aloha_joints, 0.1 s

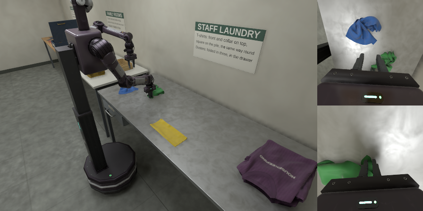R joints 23 -4 -26 53 -22 -67 -42, 527 -24 814, 9 7 -99, -100 3 -9, 12. L joints 100 45 -114 99 -73 4 53, 486 228 1065, 0 0 -100, 100 -2 0, 37. Torso joints 901. Base. Camera -302 -1340 1693, 48 69 -54, 81 -59 -4
[1.753, 0.781, -1.992, 1.728, -1.267, 0.077, 0.916, 0.33, 0.407, -0.066, -0.448, 0.919, -0.377, -1.177, -0.738, 0.11, 0.901, 0.000, 0.000, 0.000]

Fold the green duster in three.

[1.753, 0.780, -1.991, 1.727, -1.268, 0.078, 0.916, 0.33, 0.409, -0.067, -0.448, 0.912, -0.376, -1.171, -0.740, 0.08, 0.901, 0.000, 0.000, 0.000]
